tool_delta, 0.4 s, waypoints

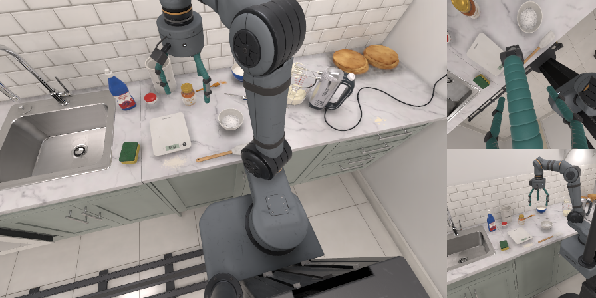R -99 406 457, 0 100 0, 97 0 24, 128. Base. Camera 1638, 0 86 51, 100 0 0

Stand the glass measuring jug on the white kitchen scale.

R501497501499500500500 B500487500
